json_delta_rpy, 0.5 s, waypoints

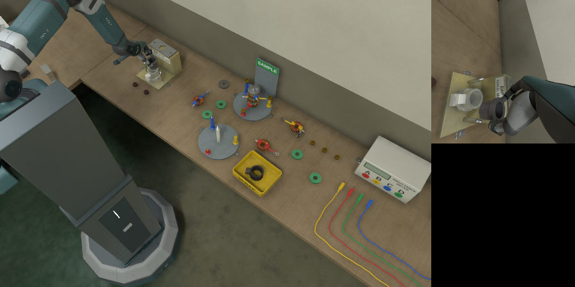R 224 -578 146, -30 -32 -90, 73 -68 0, 29, tips 15 17 124, 16 76 125, 6 45 62. Base. Camera -831 28 1279, 39 -35 -85, -73 -68 -5

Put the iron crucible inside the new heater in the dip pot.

{"arm": {"position": {"x": 29.8, "y": -5.3, "z": -33.6}, "rotation": {"roll": 0.0, "pitch": 0.0, "yaw": 2.1}, "grip": 0.14, "thumb": {"thumb_x": 0.8, "thumb_y": 20.1, "thumb_z": -3.9}, "index": {"index_x": 1.8, "index_y": -19.8, "index_z": -4.1}, "middle": {"middle_x": 0.0, "middle_y": 0.0, "middle_z": -0.1}}}
